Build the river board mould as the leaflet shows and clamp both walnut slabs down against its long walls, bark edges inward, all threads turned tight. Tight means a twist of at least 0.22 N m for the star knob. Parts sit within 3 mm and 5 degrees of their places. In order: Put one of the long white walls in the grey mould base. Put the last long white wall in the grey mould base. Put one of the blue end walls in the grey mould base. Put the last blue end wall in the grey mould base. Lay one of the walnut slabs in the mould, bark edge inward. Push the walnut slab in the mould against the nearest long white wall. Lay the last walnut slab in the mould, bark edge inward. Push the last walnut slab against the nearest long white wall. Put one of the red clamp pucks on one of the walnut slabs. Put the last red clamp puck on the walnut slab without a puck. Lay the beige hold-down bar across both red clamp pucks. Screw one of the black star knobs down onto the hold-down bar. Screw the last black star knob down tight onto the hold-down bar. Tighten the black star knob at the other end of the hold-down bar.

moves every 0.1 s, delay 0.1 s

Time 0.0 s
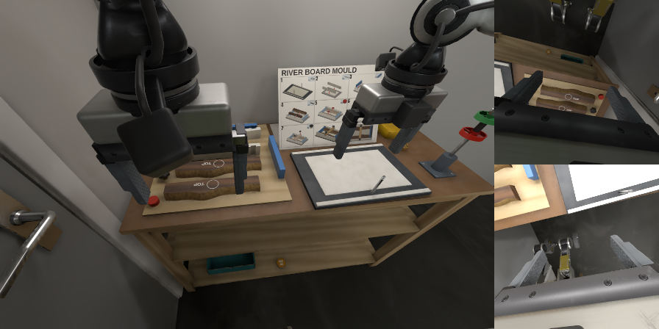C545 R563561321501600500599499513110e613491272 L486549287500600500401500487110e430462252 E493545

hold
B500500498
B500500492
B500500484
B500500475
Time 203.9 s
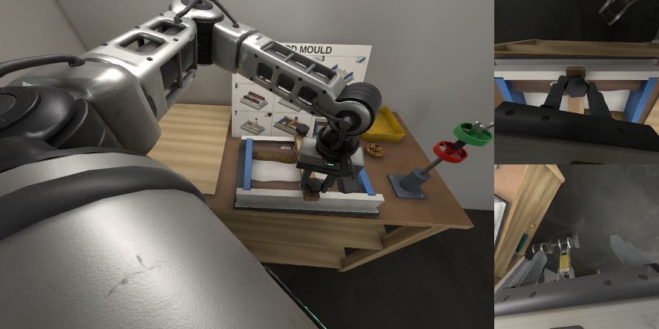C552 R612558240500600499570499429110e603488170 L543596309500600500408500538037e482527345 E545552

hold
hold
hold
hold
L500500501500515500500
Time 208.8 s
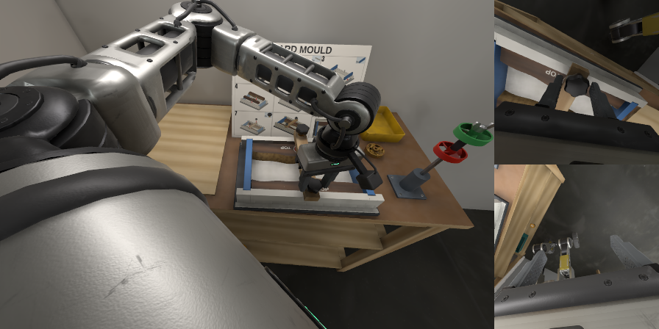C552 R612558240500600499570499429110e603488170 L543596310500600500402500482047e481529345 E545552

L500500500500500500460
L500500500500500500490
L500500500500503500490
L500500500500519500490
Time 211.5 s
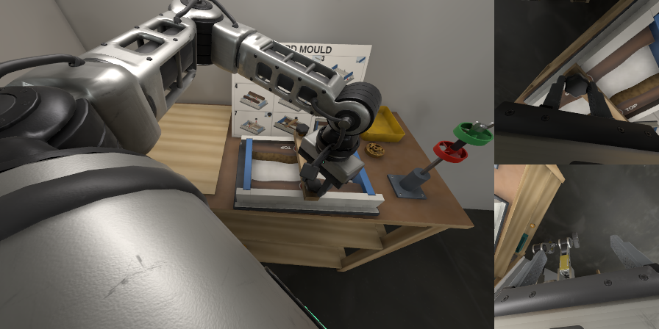C552 R612558240500600499570499429110e603488170 L543596309500600500452500588039e481528345 E545552

L500500501500526500490
L499500501500511500490
L499500501500503500490
hold
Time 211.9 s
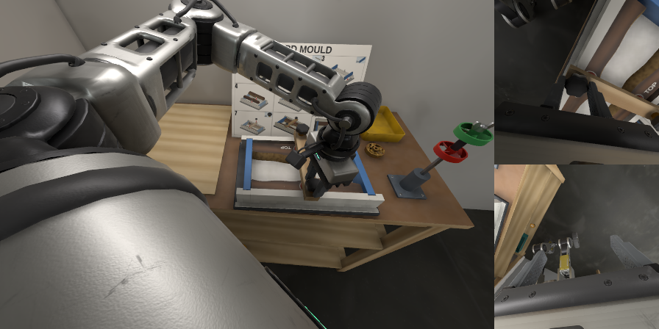C552 R612558240500600499570499429110e603488170 L543596309500600500481500598038e481527345 E545552

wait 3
L499501501500518500500e501497500
L499501501500535500500
L499500501500542500490
L500500501500539500490
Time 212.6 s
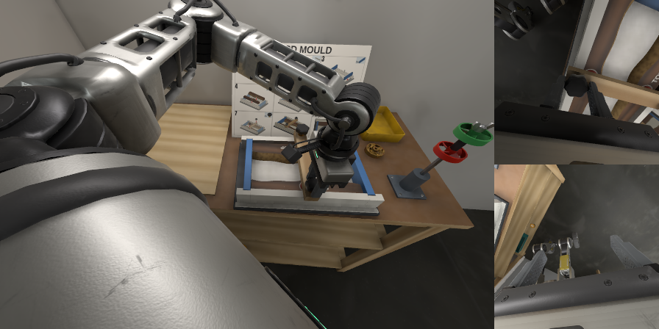C552 R612558240500600499570499429110e603488170 L543596309500600500513500599038e481527345 E545552

L500500501500525500490
L500500501500511500500
hold
hold
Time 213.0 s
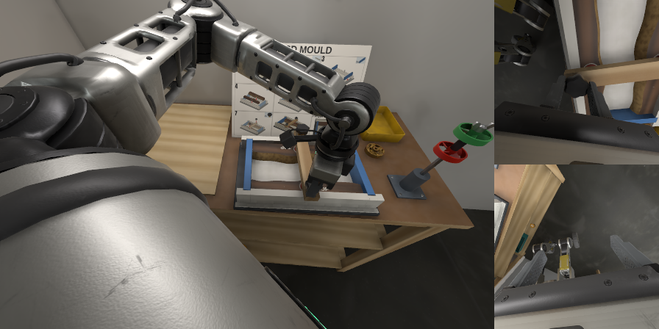C552 R612558240500600499570499429110e603488170 L542596309500600500541500591038e481527345 E545552

hold
hold
L500500501501500500512
hold
hold
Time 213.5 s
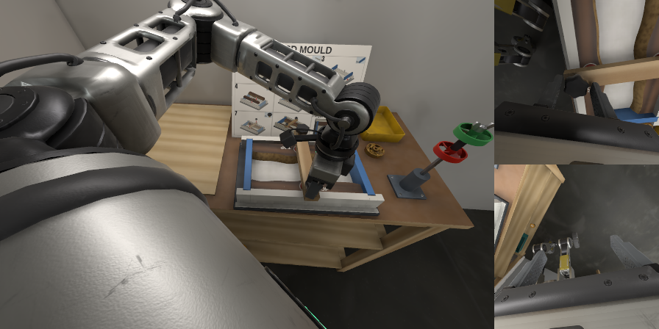C552 R612558240500600499570499429110e603488170 L542596310500600500541500591050e481527345 E545552

hold
L501496500
L500487500
L500480502500491500500
L500478506499475500500
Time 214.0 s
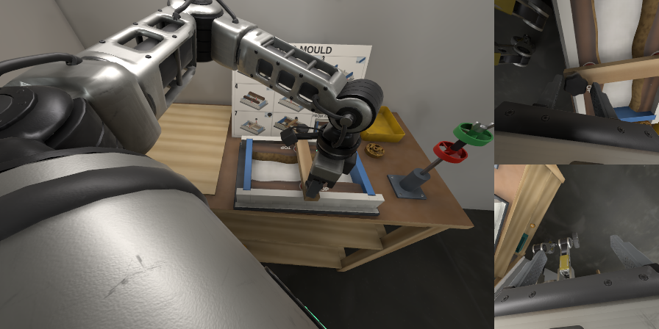C552 R612558240500600499570499429110e603488169 L543594310500600501541500591050e481525345 E545552

L501481510500461500500e493487501
L501486513500452500500
L501491513500448500500
L501494513500446500500
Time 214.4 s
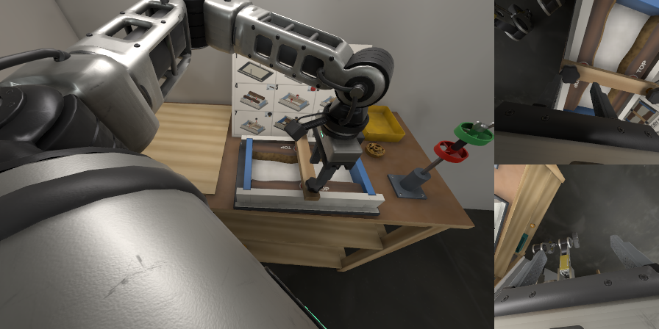C552 R612557240500600499570499429110e603488170 L543585314500600500481500598050e478520346 E545552

L501496513500445500500
L501497512500445500500
L500498512500445500500e497496500
L500499513500445500500e497496500
